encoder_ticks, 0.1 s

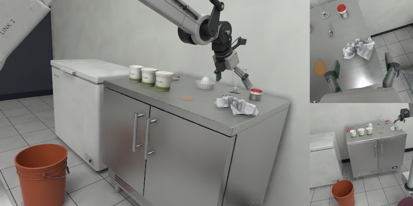R joints 8 41 110 0 52 0, 958 -131 1008, 61 -9 -79, -14 -99 0, 126. Torso joints 230. Base. Camera 77 -548 1179, 68 67 -29, 72 -69 8
2139,2516,3295,2046,2637,2051,126,230,0,0,2048

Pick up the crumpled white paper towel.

2132,2597,3310,2049,2637,2046,126,230,0,0,2048
